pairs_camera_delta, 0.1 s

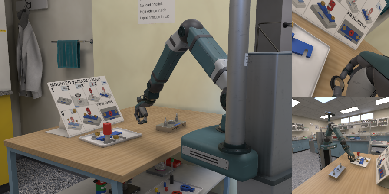R -24 134 1638, 1 99 16, -50 -14 85, 10, tips 17 29 107, 18 64 108, 6 44 65. Base. Camera 455, -1 -99 -16

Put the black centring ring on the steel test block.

position x=+36 y=-24 z=+36 rotation rx=+0.0 ry=+4.4 rz=+0.7 grip=-10 thumb thumb_x=+0 thumb_y=+4 thumb_z=-2 index index_x=+1 index_y=-4 index_z=-2 middle middle_x=+0 middle_y=+0 middle_z=+0
